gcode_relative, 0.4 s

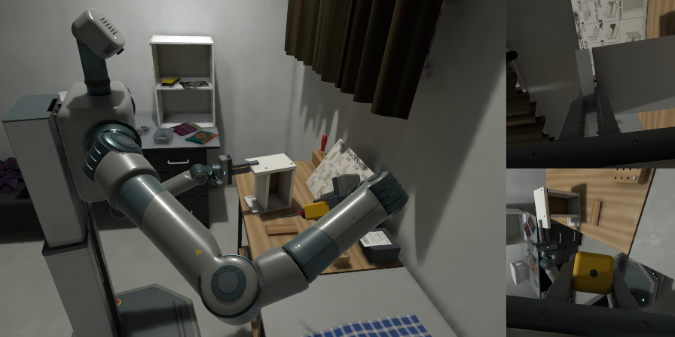R 568 -409 393, 0 72 -69, -14 -69 -71, 42. L 613 167 221, 100 1 0, 0 0 -100, 16. Base. Camera 133 -974 909, 33 80 -50, 93 -36 4

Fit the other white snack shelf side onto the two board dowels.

T1 G91 G1 X-0.3 Y-0.1 Z0.1 A0.0 B0.0 C0.0 S31.8
T2 G91 G1 X-0.1 Y0.2 Z-11.2 A-0.2 B2.6 C-0.1 S0.0
